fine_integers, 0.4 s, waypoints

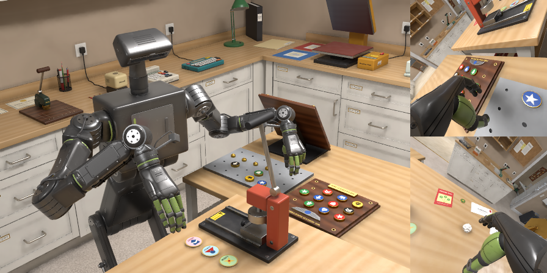R 505 -203 1114, 0 0 -100, 100 0 0, 96, tips 15 -12 123, 21 106 124, 4 106 125, -13 107 122, -28 104 102. L 221 541 889, -1 1 -100, -91 41 1, 51, tips 15 -14 124, 23 -80 126, 6 -80 125, -10 -40 66, -21 -39 59. Base. Camera 1467 -764 1822, -75 53 -40, 59 80 -4
50492,-20312,111426,-22203,-22203,40,9600,1496,-1207,12305,2111,10567,12423,396,10634,12532,-1254,10670,12162,-2814,10436,10222,22087,54124,88915,17023,-26345,-148,5093,1505,-1390,12425,2325,-8005,12568,615,-7960,12542,-1018,-4016,6585,-2135,-3893,5908,0,0,0

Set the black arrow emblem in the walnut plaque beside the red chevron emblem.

50411,-20359,111459,-22210,-22213,23,9600,1492,-1200,12307,2112,10562,12425,393,10631,12533,-1256,10666,12164,-2816,10434,10224,7358,52250,88731,18124,-25591,27,5091,1511,-1394,12425,2327,-7988,12567,611,-8036,12532,-1026,-4071,6524,-2102,-3897,5915,-3,5,0
